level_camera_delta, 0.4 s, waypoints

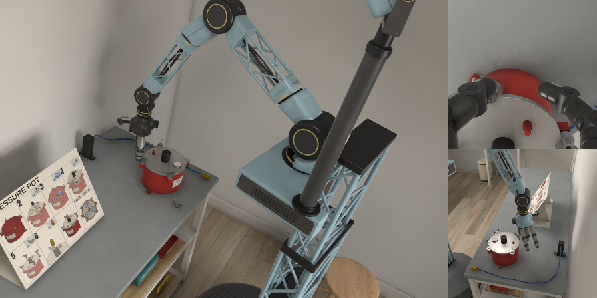R -94 1206 1562, -1 100 -1, -18 1 98, 47, tips 0 -42 178, 30 124 157, 0 28 178, -30 124 157. Camera 1355, 13 58 80, 97 -23 0

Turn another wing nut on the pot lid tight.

R506501510501499500482t500532493i500500500m500501500r500500500
